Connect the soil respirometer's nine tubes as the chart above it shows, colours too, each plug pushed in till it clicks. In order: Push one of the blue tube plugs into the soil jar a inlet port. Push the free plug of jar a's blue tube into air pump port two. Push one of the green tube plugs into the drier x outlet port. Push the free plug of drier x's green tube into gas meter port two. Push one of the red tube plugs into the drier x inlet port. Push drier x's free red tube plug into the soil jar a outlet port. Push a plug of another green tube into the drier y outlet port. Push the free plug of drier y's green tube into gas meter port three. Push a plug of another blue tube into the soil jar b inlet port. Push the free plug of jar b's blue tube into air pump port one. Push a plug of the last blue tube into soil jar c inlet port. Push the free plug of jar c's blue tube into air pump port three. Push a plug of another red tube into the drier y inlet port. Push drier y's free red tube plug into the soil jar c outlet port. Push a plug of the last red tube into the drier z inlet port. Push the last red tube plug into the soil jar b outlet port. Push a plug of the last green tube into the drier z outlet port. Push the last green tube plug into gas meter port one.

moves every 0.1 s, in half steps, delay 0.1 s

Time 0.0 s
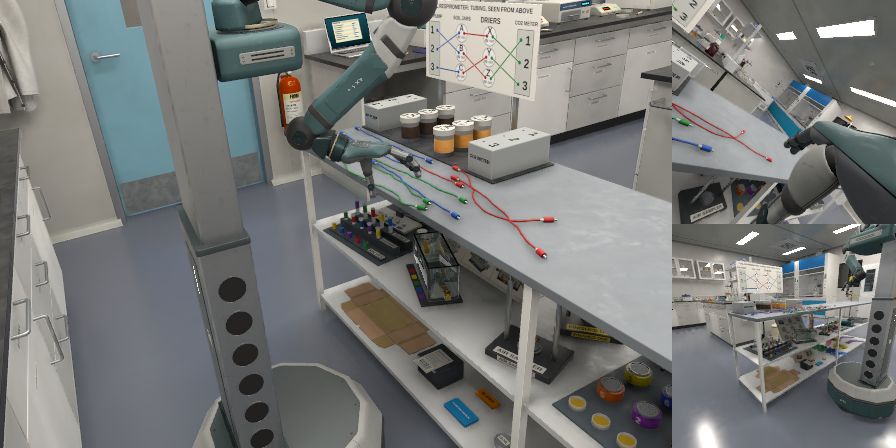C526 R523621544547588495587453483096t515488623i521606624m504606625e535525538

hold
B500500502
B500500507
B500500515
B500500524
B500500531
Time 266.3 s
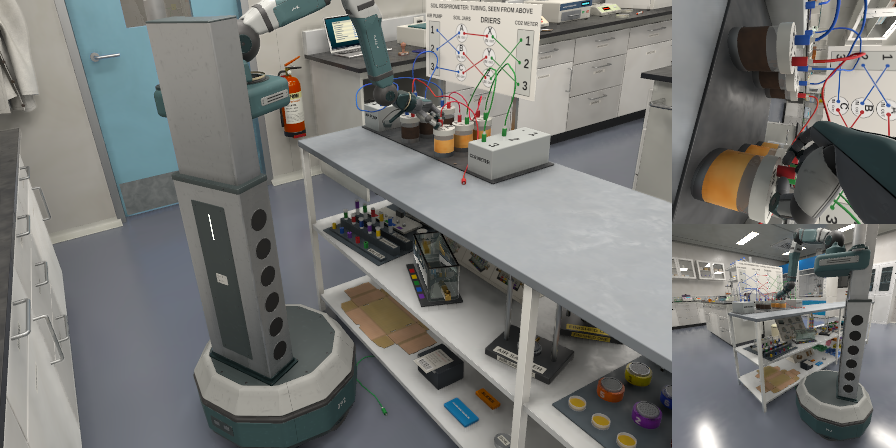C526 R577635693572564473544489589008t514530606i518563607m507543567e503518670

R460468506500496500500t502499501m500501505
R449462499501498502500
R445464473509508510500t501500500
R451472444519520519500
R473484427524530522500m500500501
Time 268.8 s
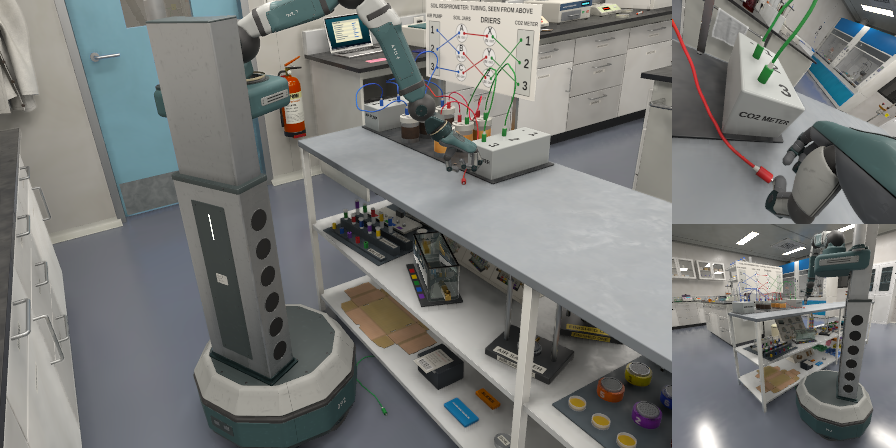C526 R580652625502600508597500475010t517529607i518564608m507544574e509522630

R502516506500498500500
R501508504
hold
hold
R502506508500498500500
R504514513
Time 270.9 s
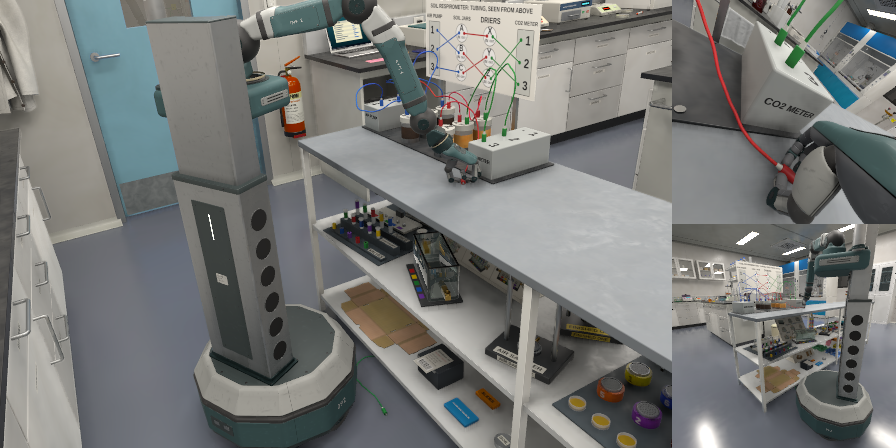C526 R581662629501600505598500481004t518532606i518558607m507544571e512532632

R501504502474464504500t500502499i500498500m500500497
R501504502471462501500
R499504503470460499500
R497504503470460497500i500498500
R497504503469462495500
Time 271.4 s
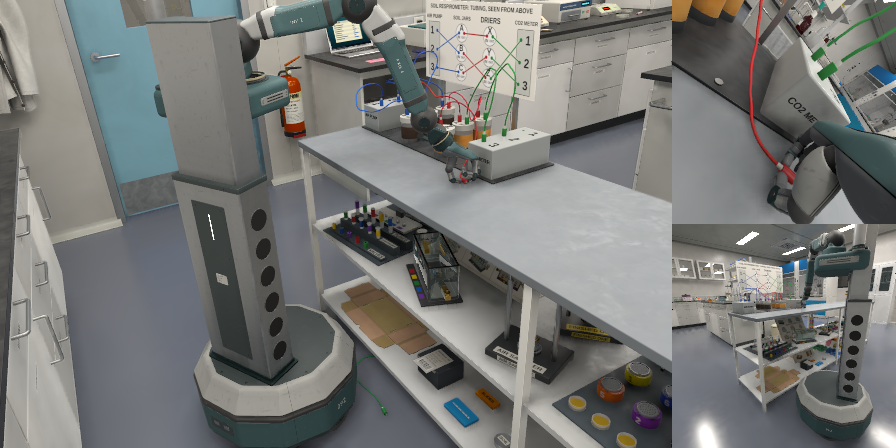C526 R582662628502599485600499509003t518533606i518558607m507544568e512531634

R498504501468462493500
R498504501468464491500
R496504501469466487500
R496504501467468483500
R498504501467470481500
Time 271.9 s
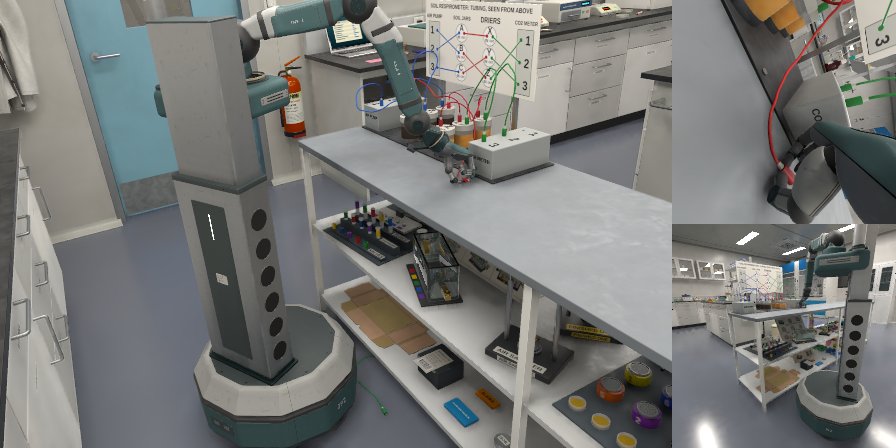C526 R583661627522588459589499545002t518534606i518558607m507544568e512532636

R498504501467472481500
R497504499474480483500
R497504499481486485500
R497504499489492491500
hold
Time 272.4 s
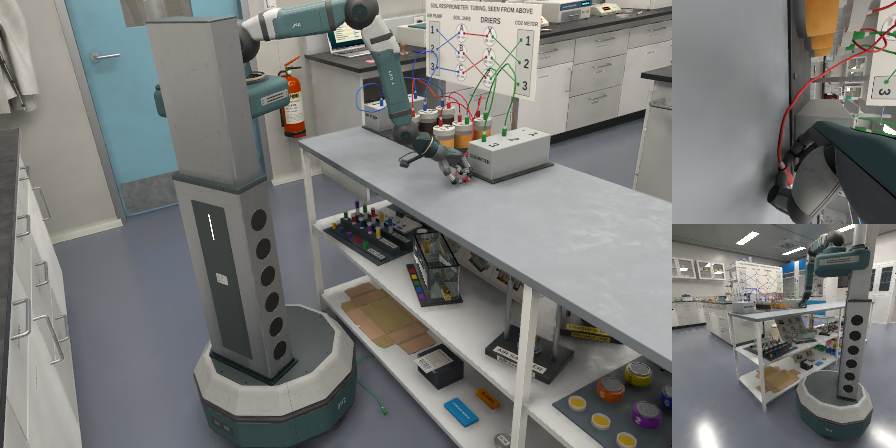C526 R583660627545571446577499563002t518534606i518559608m507544568e513536637

hold
hold
R499500498
R499496498t500504499i501493497
R499486498t500510496i502488493m500500499
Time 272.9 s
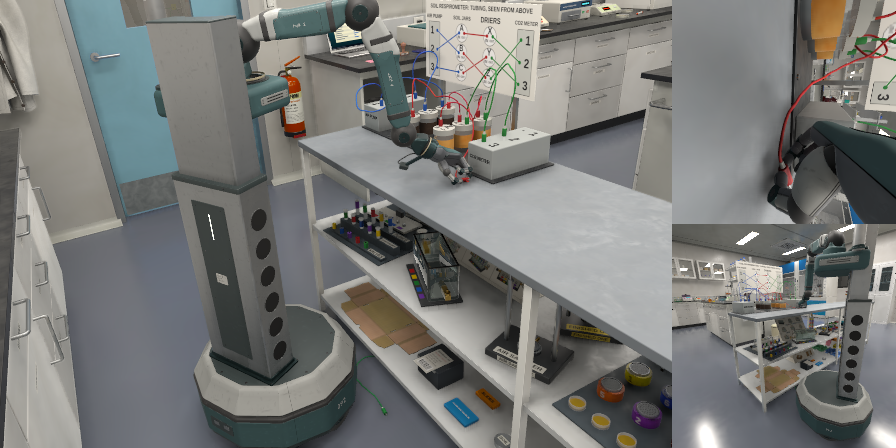C526 R583660627547569445577500564002t518534606i518559608m507544568e513537637

R498474501t501510495m500500497
R497456503506504500500t501511495i503489493
R491436505514510498500i502489494m500500497
R486414509524516497500m500501498
R481398512532520494500t502512495i500488493
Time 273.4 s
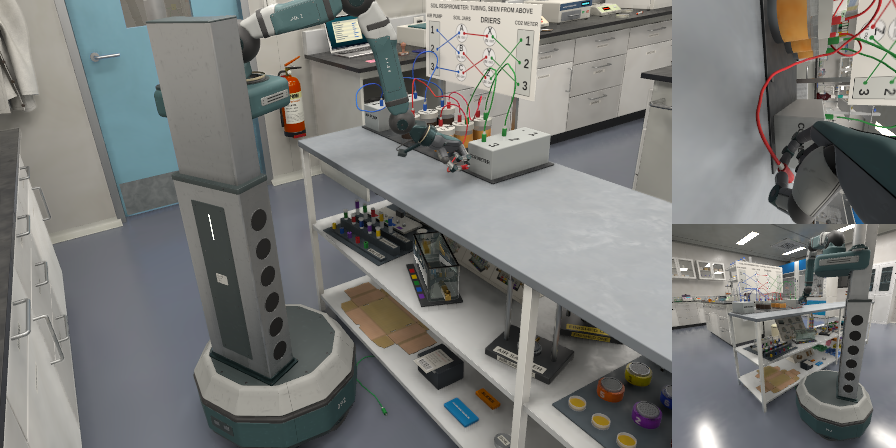C526 R582649628545573448579494560001t517535605i519557607m507544564e511527637

R477386514538524494500t502513494i503486492m500501499
R475380514544526492500t502515492i503485490
R474380519546526492500
R474382525546526492500
R475388539546522494500
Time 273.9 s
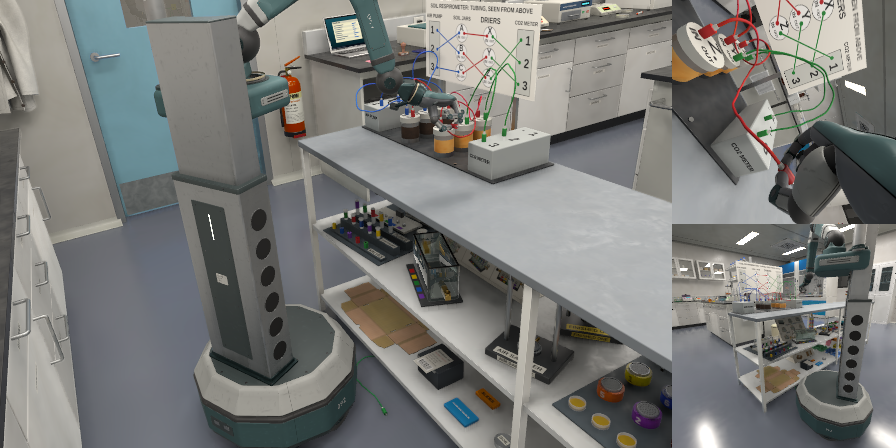C526 R575618634541586469589470533001t517535605i520557608m507545563e498500638

R474396557549518495500
R477412574547514496500
R478426591547510496500
R483444604543504497500
R486458616542500499500
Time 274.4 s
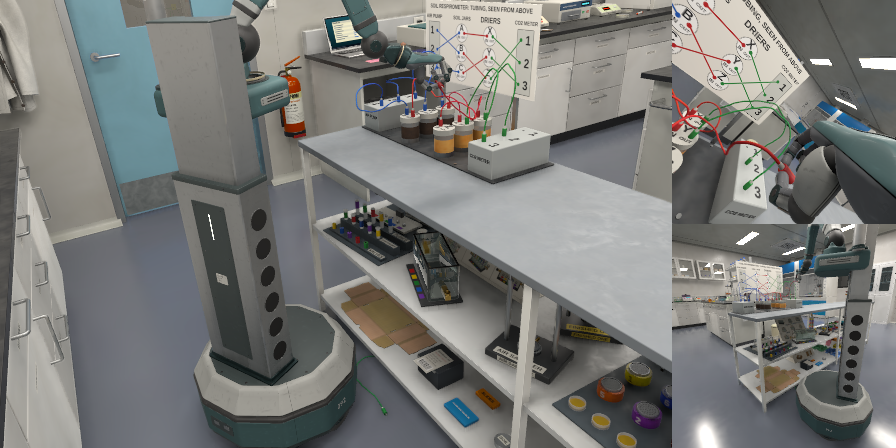C526 R568593654542591503590458504001t517535605i520557608m507545563e480481644

R485468620538496501500
R486472622539496502500
R489484623541496504500
R492500622544498507500
R496522614545500509500
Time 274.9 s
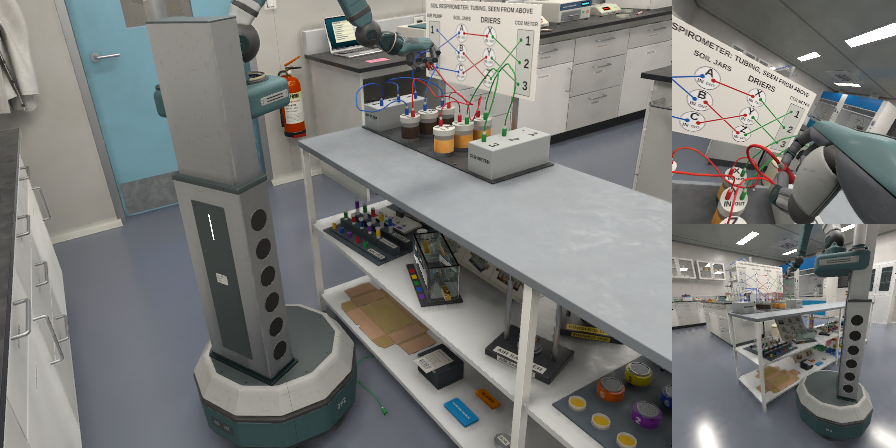C526 R565586687540584537592461491001t517535605i520557608m507545563e474478654

R501542602545504511500
R506562586545506511500t504515493i502485490
R512576570541508510500
R516582556537508509500
R514580546533508511500
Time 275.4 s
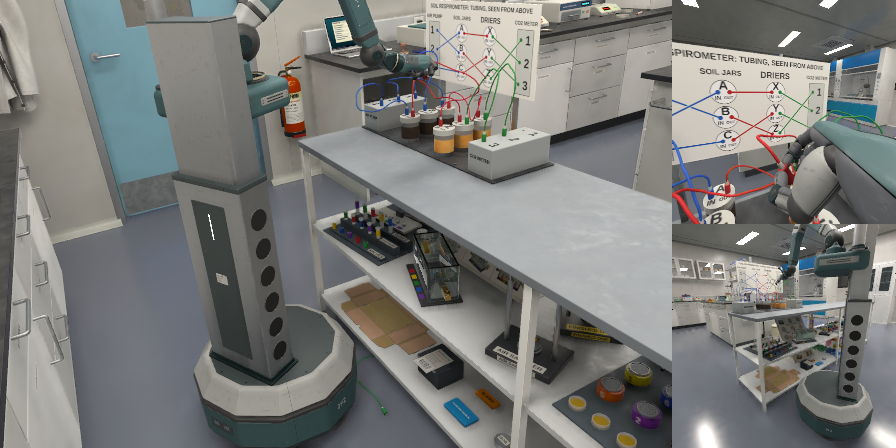C526 R566600711535567566594478473001t518535606i519557607m507545563e486491666

R513576540530508509500
R515570539526506509500
R515560539521504506500
R515552541516502505500
R513542542512500505500
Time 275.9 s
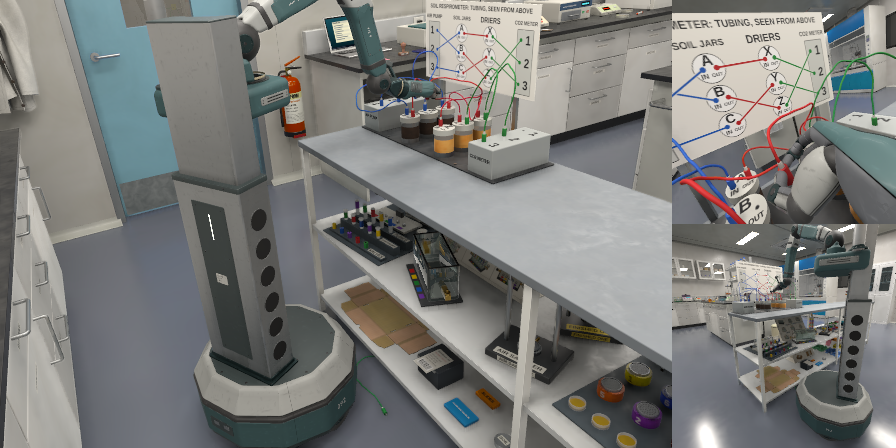C526 R570619723534552578593493465001t519535606i519557607m507545563e498512676

R513534542508498504500
R513524542504496501500
R511518541502496499500t501516492i503484491
R510514537500496500500
R510512531498496501500
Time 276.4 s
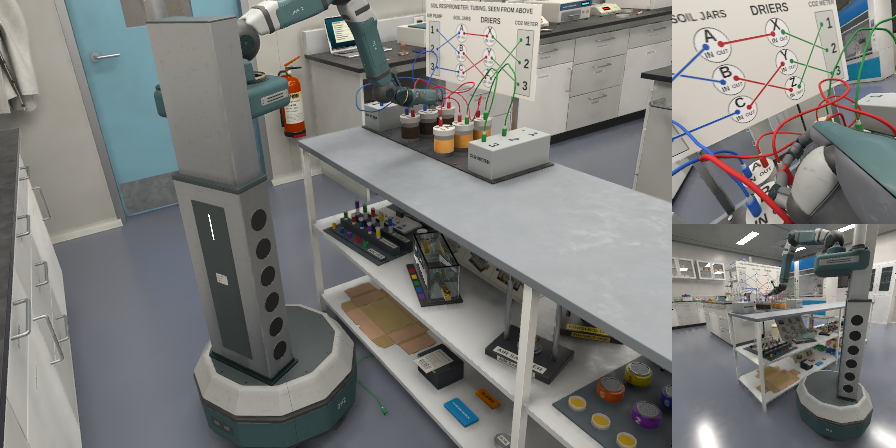C526 R574626735530548582594497467001t518535606i519557608m507545563e500523682

R508512525
R507512521500498500500
R505510515
R503506510
R501502504499500498500
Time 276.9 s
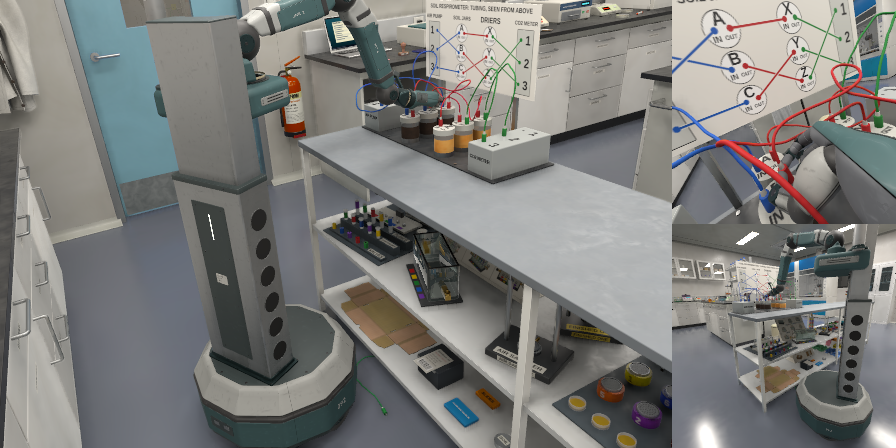C526 R575629741528549583595497469001t518535606i519557608m507545563e500528685

hold
R500500500500500500500
hold
R500502500
R499506498
R501508497499500503500
R501508497
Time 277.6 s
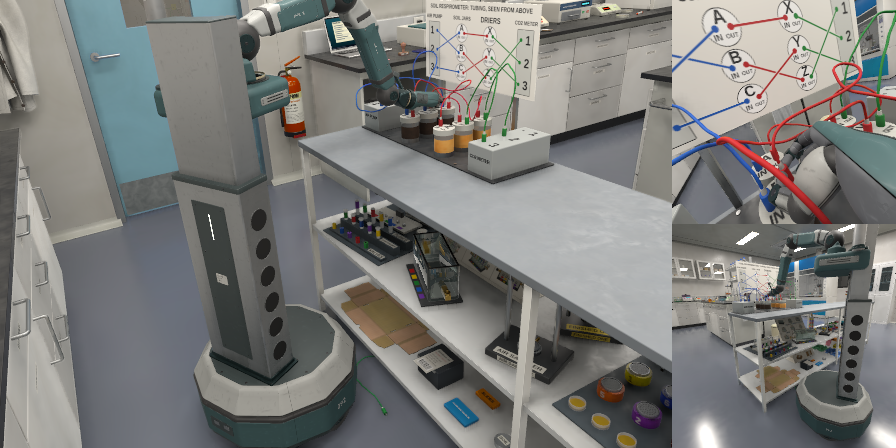C526 R575630741528549583595497470001t518535606i519557608m507545563e500529685

R499508498
R500508500
R500508500498500501500
R500510500492498502500
R499512498484494503500
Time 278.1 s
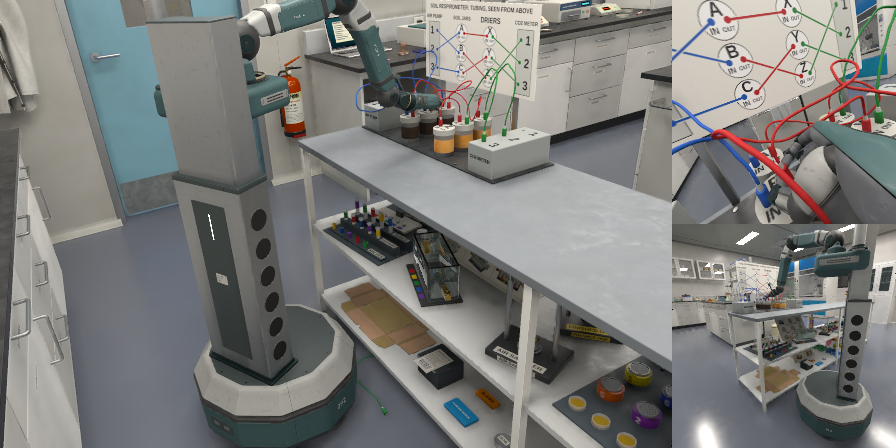C526 R576632741527550582595498470001t518535606i519557608m507545563e500530685

R497512497478492503500
R496514495478492503500
R495516491477492501500
R493518492479490500500
R492520494485492498500
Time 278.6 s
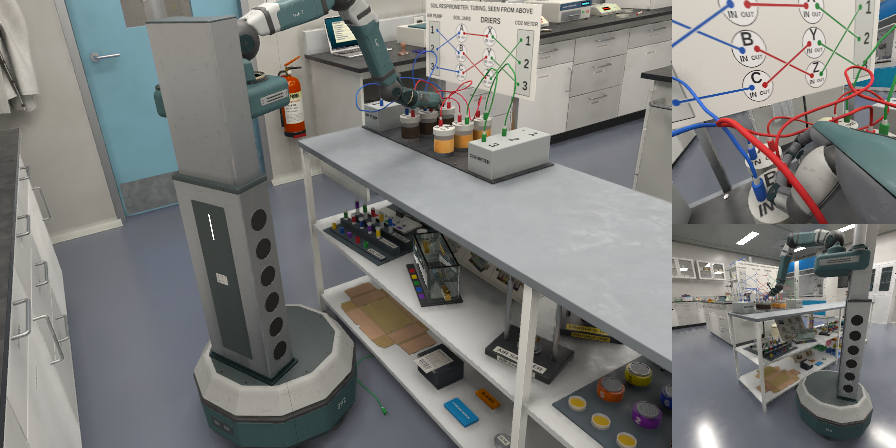C526 R575633740522563574597493477001t519535606i519557608m507545563e500527684

R492524496492494496500
R493526498496496495500
R491528499496496495500
R491530499497498497500
R491532499497498499500
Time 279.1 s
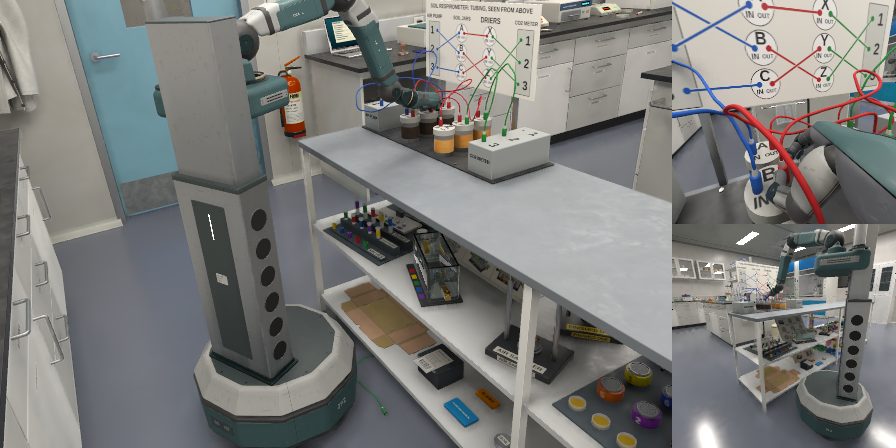C526 R575634740523567571597486482001t520535606i519558608m507545563e500528685

R491532499
hold
hold
R495534497
R497538497
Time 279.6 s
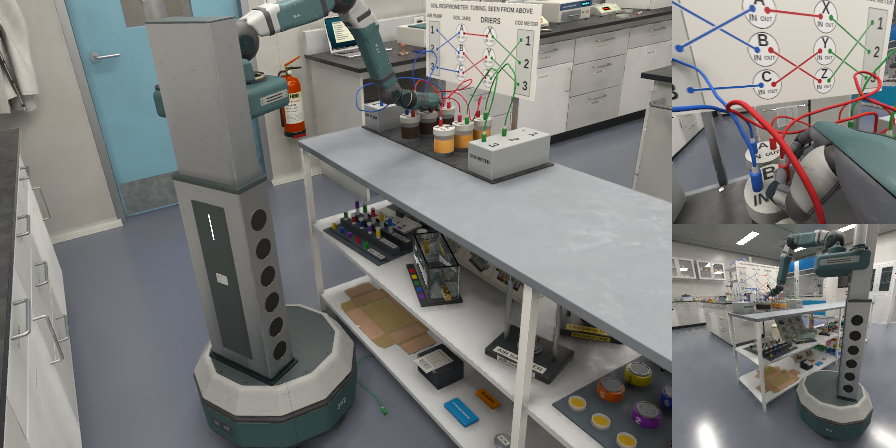C526 R575635740524566571597484483001t521536605i520559608m507545563e500529685

hold
R495534497
R495522497500504513500
R496510499502506520500
R497504499502506520500
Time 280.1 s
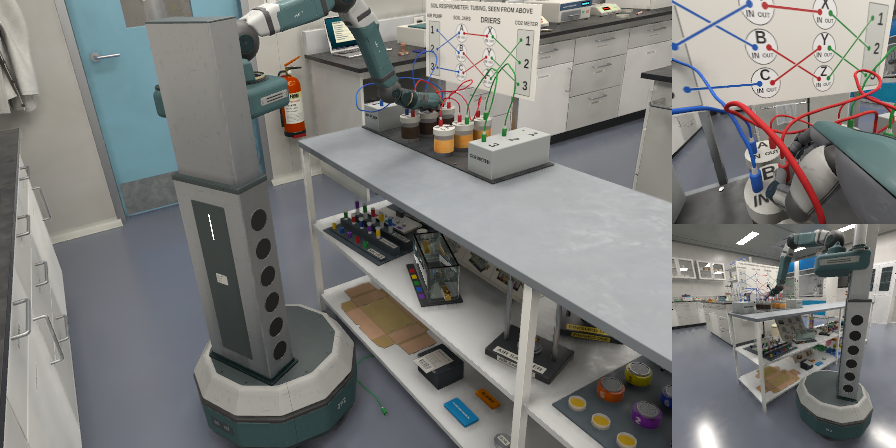C526 R575635740522567571597488481000t521536605i520558608m507545563e500529685

R497502499500506515500
R499502498501502508500t499510495i501487493m500499502
Rt499501499i500498497m500499506
R497506499t499494500i499505499m499499510
Rt499493501i499506500m499499509
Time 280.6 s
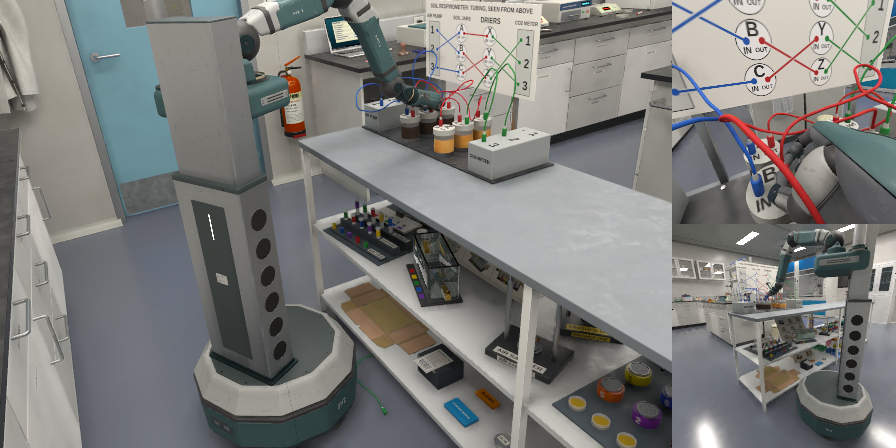C526 R575634740518568571598497478002t518535606i518559608m507544567e499525684

Rt499493501i499506500
Rt500497501m500500502
Rt500501500i500501500
R499498498t500497500i500503500
R498490488500502500500
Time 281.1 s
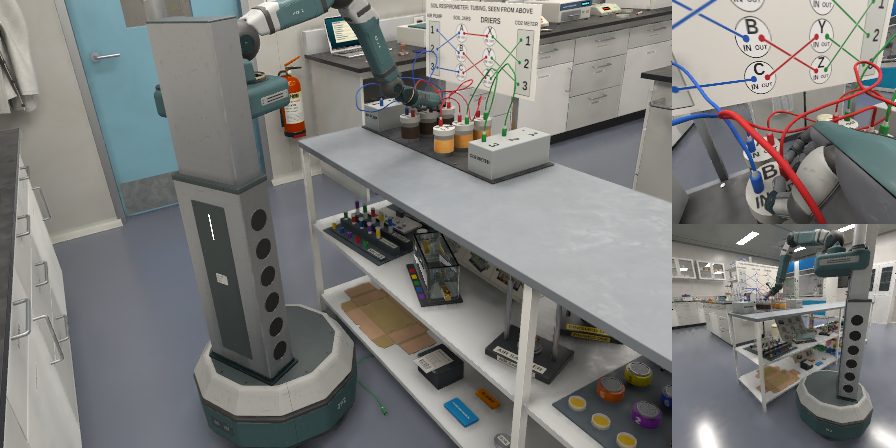C526 R574635740518568571598497478011t518529607i518566608m506543574e499526684

R495480477
R488470462500504500500
R481464445500506500500
R469462430500508500500
R455462418500510500500
